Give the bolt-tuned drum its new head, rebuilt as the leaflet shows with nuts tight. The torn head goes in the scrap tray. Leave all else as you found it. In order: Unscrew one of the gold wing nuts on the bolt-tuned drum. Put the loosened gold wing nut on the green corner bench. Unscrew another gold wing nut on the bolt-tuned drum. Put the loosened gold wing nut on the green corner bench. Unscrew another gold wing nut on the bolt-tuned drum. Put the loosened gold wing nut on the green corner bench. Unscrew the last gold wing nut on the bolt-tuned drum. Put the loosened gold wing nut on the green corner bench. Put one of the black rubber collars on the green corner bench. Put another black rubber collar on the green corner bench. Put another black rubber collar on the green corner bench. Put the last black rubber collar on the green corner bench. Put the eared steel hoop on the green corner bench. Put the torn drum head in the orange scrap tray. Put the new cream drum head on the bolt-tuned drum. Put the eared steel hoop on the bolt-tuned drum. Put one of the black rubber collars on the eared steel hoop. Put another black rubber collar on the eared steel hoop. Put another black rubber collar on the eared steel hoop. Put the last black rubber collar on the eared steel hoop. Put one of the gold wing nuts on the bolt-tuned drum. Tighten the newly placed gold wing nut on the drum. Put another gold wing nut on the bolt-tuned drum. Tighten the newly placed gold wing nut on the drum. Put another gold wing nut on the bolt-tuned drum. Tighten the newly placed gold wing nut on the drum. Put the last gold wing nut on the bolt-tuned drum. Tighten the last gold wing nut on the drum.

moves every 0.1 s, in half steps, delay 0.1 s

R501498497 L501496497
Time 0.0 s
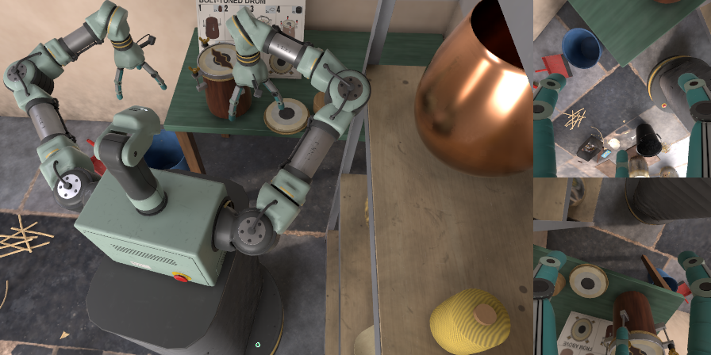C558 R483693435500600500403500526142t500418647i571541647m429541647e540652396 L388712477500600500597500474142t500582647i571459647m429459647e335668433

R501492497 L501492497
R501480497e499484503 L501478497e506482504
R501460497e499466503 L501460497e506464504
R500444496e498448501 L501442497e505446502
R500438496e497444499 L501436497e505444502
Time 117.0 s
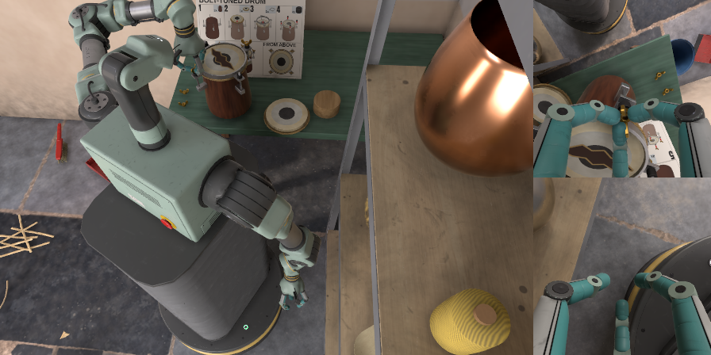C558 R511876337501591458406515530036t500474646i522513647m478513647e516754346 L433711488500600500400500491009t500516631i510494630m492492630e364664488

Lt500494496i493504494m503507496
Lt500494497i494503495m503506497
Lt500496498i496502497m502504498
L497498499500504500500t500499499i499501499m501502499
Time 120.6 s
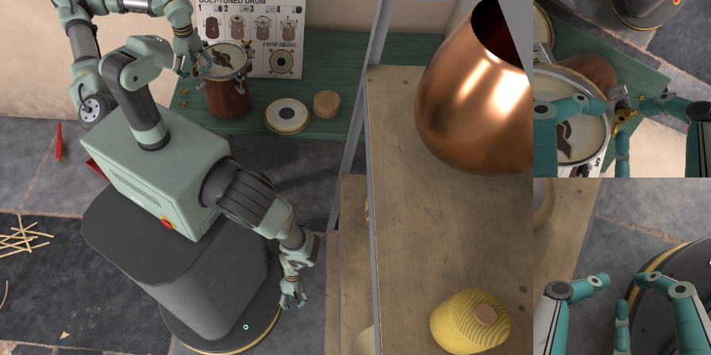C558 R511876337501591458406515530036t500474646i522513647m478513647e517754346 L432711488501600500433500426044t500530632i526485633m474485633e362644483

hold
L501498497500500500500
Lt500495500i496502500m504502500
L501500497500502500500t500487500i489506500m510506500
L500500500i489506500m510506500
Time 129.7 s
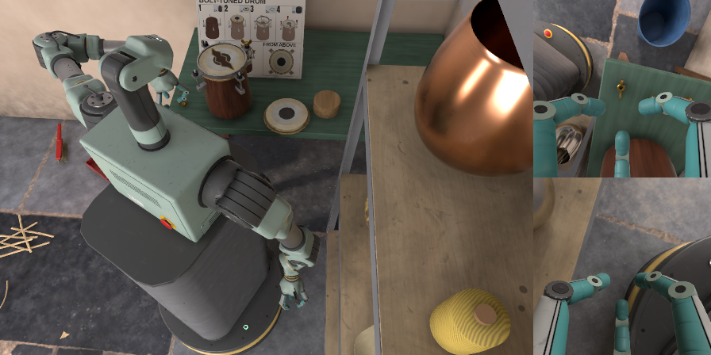C558 R511876337502591458406515530036t500474646i522513647m478513647e517754346 L403742488500600500457500590043t500530633i526485633m474486632e336672472

L517370505500634500500e514454508
L527374509501634502500
L544380516501634502500
L561390522501634502500
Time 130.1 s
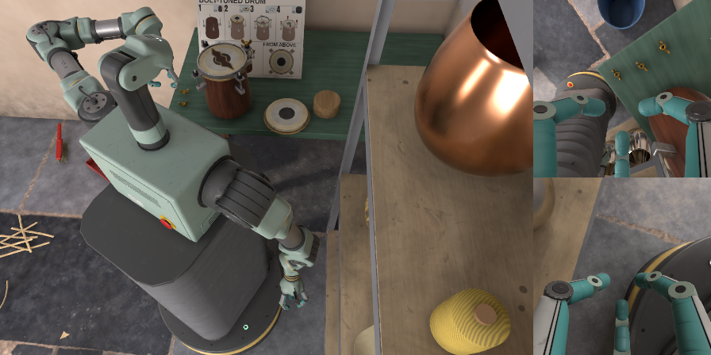C558 R511876337502591458406515530036t500474646i522513647m478513647e516754347 L407720490500600500535500594043t500530633i526485633m474486632e339665474

L578406531500634500500
L593422538500634500500
L603440543500634500500e606440546
L610456545500634500500
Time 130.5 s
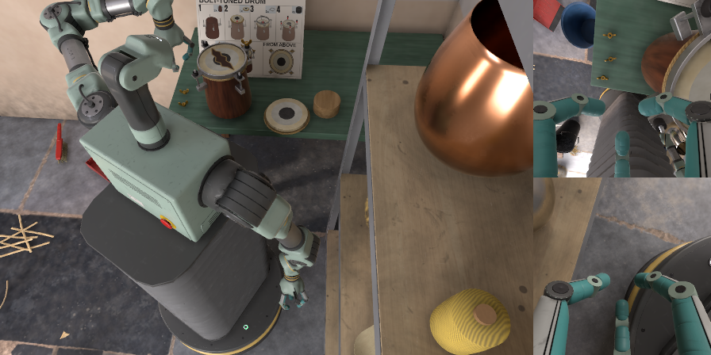C558 R511876337501591458406515530036t500474646i522513647m478513647e516754346 L422706497500600500592500539043t500530633i526485633m474486632e354655482

L615470547500634500500
L617482546502634499500
L618490548502634499500
L618492548502634499500
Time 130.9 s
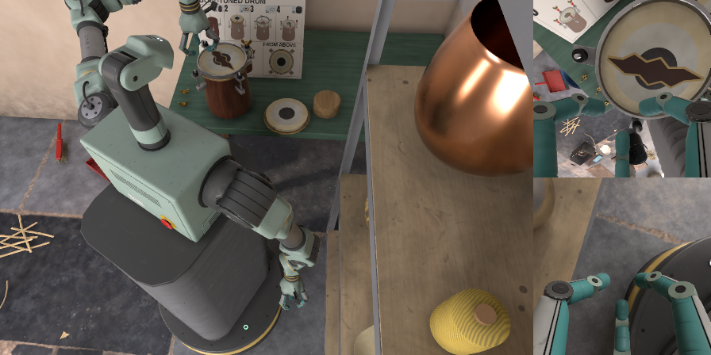C558 R511876337501591458406515530036t500474646i522513647m478513647e517754346 L442702506500600500592500460043t500530633i526485633m474486632e374647488

L618494548502634499500
L618494548501632497500
L613496546501626497500
L601498542499616498500
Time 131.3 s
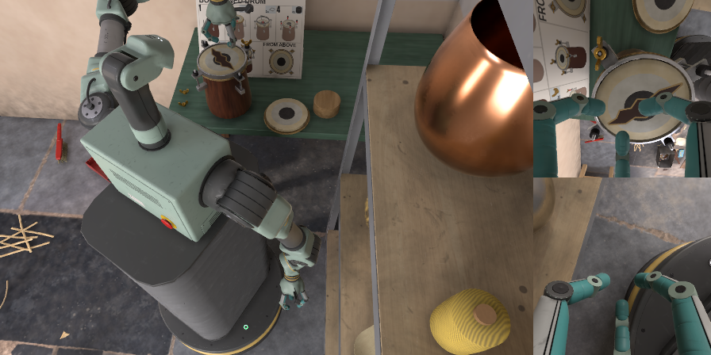C558 R511876337501591458406515530036t500474646i522513647m478513647e516754346 L463702515500600499536500407043t500530633i526485633m474486632e397644489

L580504532502596499500
L554514520502568499500
L529518510502540499500
L510512505502518499500
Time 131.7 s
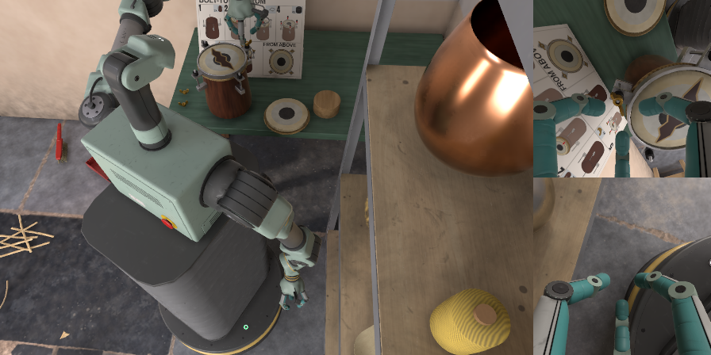C558 R511876337501591458406515530036t500474646i522513647m478513647e516754346 L475704519500600500490500401043t500530633i526485633m474486632e411644488

hold
hold
hold
hold
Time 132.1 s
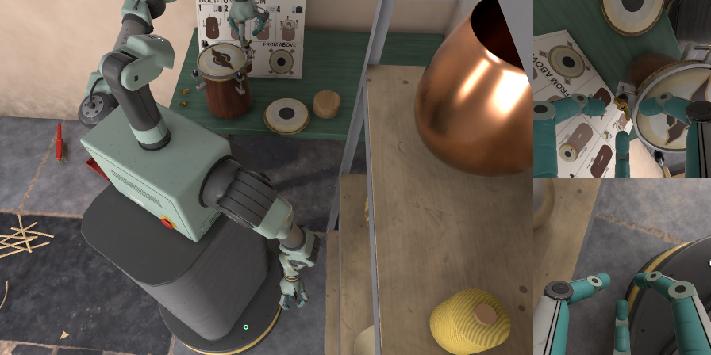C558 R511876337501591458406515530036t500474646i522513647m478513647e516754346 L475705520500600500487500401043t500530633i526485633m474486632e412645488

L497512499499502498500t500499500i496502500m504502500
L497528497499504498500t500491500i490506500m510506500
L495538498t500488500i490506500m511506500
L497534499t500488500i490506500m511506500
L498522501t500491500i495503500m505502500
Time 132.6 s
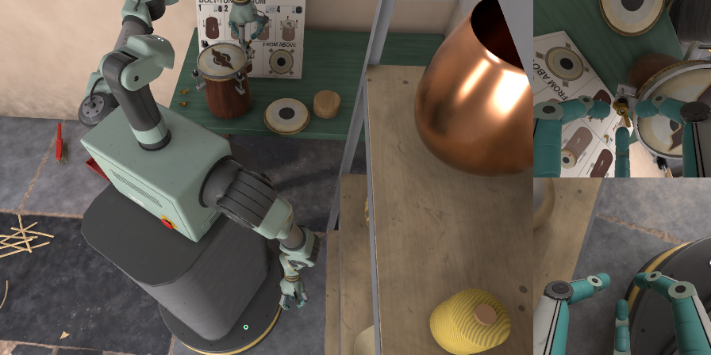C558 R511876337501591458406515530036t500474646i522513647m478513647e517754346 L475710520501600500485500401024t500521633i517490633m483491633e411648489

L501510502t500499500i495503500m500500499
L501500502t500498500m498499500
L500498500500492500500t500500498i497502498m504503498
L497498499500454500500t500495496i493504494m510506495
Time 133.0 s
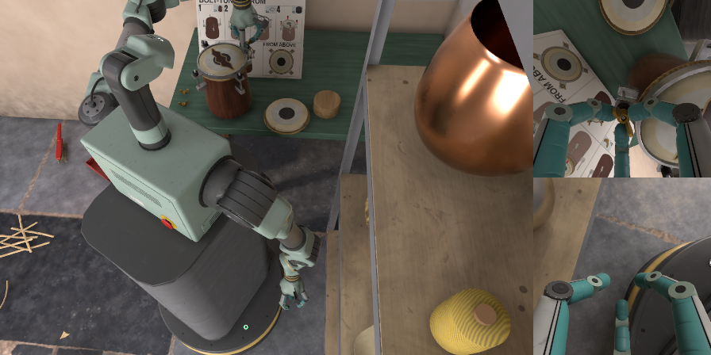C558 R511876337501591458406515530036t500474646i522513647m478513647e517754346 L475712521501600500485500401016t500516633i512493633m485491632e411649489

L496498500500410500500t500492493i488507490m515509490
L495496498500376500500t500491494
L494496496500364500500t500493497i493504496m506506496
L496496495500360500500t500493497i492502496m505508496
